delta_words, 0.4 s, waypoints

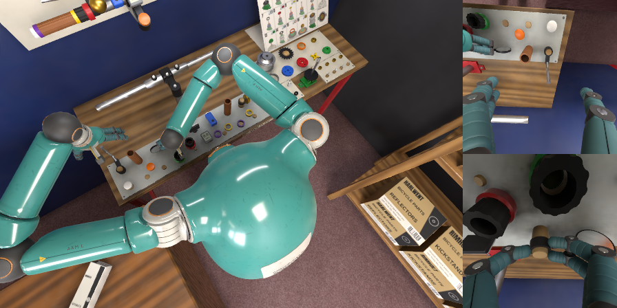R -221 900 404, -21 89 41, -84 5 -54, 23, tips 0 -21 129, 12 19 131, -12 19 131. L -397 706 289, -15 96 22, -84 0 -55, 126, tips 0 75 145, 12 -74 147, -12 -74 147. Base. Camera 932, 3 94 35, 100 -3 0

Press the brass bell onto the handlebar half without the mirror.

R right 10 up 38 away 4 tipnear 3 ccw 3 tipleft 4 close 15t500518489i500482489m500483491 L right 0 close 24t500484500i500518500m500519500 B500500500
